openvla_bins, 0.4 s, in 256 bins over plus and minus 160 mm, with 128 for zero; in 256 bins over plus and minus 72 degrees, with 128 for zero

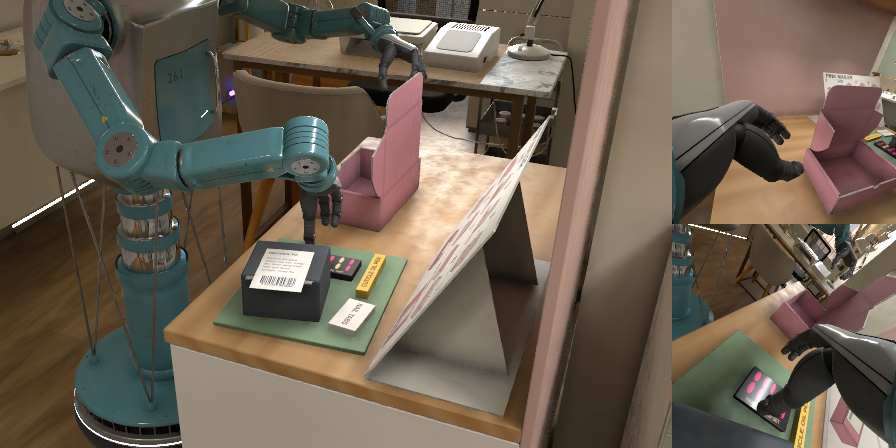R -27 12 1252, -1 88 47, 32 -44 84, 80, tips 15 -1 125, 22 94 126, 4 94 126. L 133 -303 1605, -21 91 -36, -92 -6 39, 41, tips 15 -19 125, 21 -75 126, 5 -74 125. Base. Camera 1486, 1 -88 -47

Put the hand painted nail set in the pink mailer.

127 136 130 128 128 128 213 128 128 128 128 128 128 128 128 128 128 128 128 128 128 128 109 128 128 128 128 128 128 128 128 128 128 128 128
